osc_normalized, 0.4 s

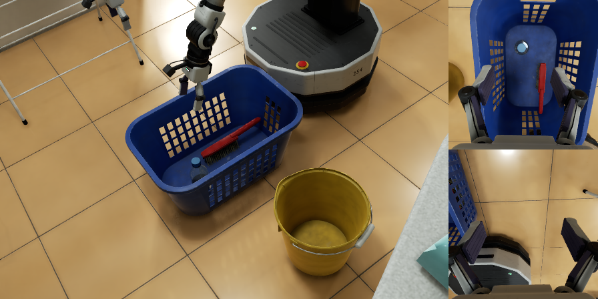R 679 -248 487, 0 0 -100, 0 -100 0, 96. L 687 232 469, 35 0 -93, -2 -100 0, 74. Camera 1089 1188 1467, -29 -57 -77, -82 56 -11

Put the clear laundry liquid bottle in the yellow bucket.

[0.003, -0.004, -0.226, 0.000, 0.000, 0.000, -1.00, -0.001, -0.005, -0.222, 0.000, 0.000, 0.000, -0.54]
